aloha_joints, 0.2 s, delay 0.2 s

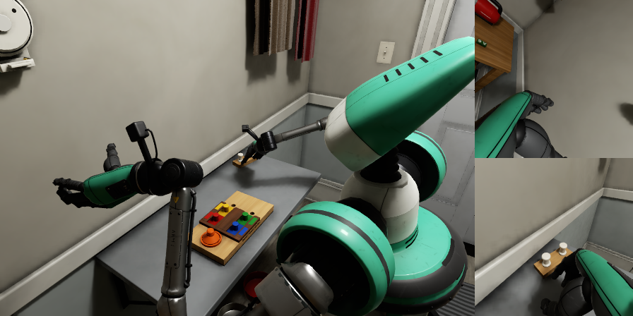R joints 105 51 -116 90 -139 59 -40, 671 -314 91, 52 23 -82, 40 -91 0, 21, tips 15 22 125, 15 72 125, 7 44 74, -10 40 66, -21 39 59. L joints 38 52 13 136 22 -98 140, 493 396 456, 99 -14 -4, -12 -93 35, 96, tips 15 12 123, 21 -106 124, 4 -106 125, -13 -107 122, -28 -104 102. Torso joints 230. Base. Camera -78 595 771, 57 -65 -50, -76 -65 -1
[0.669, 0.915, 0.224, 2.365, 0.382, -1.712, 2.438, 1.00, 0.015, 0.012, 0.123, 0.021, -0.106, 0.124, 0.004, -0.106, 0.125, -0.013, -0.107, 0.122, -0.028, -0.104, 0.102, 1.831, 0.889, -2.029, 1.576, -2.428, 1.032, -0.691, 0.22, 0.015, 0.022, 0.125, 0.015, 0.072, 0.125, 0.007, 0.044, 0.074, -0.010, 0.040, 0.066, -0.021, 0.039, 0.059, 0.230, 0.000, 0.000, 0.000]

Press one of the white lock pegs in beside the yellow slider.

[0.668, 0.915, 0.226, 2.366, 0.382, -1.712, 2.438, 1.00, 0.015, 0.012, 0.123, 0.021, -0.106, 0.124, 0.004, -0.106, 0.125, -0.013, -0.107, 0.122, -0.028, -0.104, 0.102, 1.753, 0.776, -1.999, 1.212, -2.329, 0.920, -0.788, 0.22, 0.015, 0.022, 0.125, 0.015, 0.073, 0.125, 0.006, 0.044, 0.074, -0.010, 0.041, 0.066, -0.021, 0.039, 0.059, 0.230, 0.000, 0.000, 0.000]
